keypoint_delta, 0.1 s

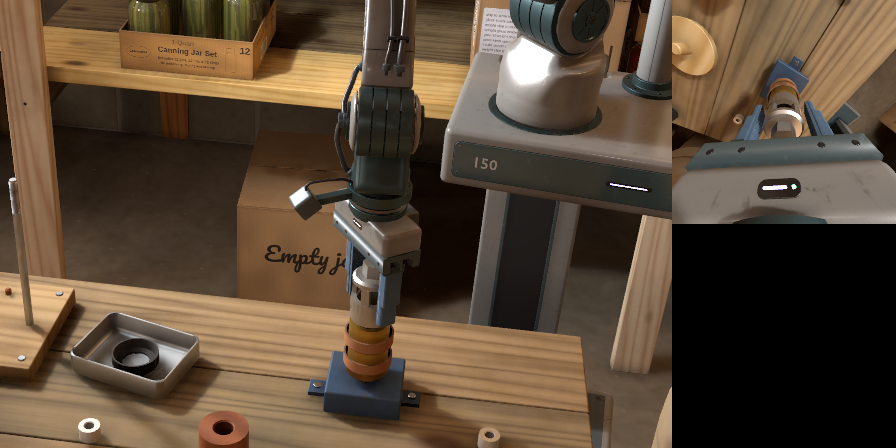R 75 737 1038, 0 100 0, -48 0 88, 57. Base. Camera 879, 3 52 85, 100 -5 0

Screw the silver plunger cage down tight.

R500500501521500516478501481
